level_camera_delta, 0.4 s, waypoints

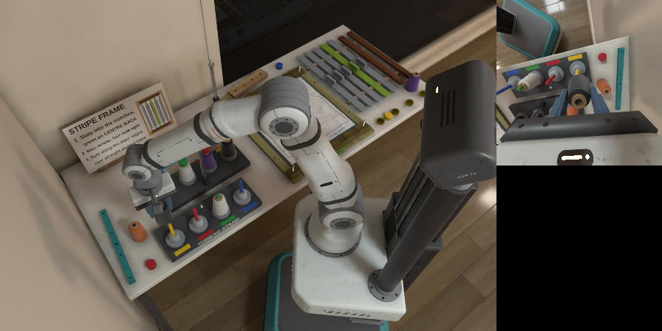R -277 996 558, 1 100 0, -89 1 -46, 41. Base. Camera 1998, -3 82 57, 100 4 0

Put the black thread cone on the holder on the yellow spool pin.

R510512494499499500490 B501500500
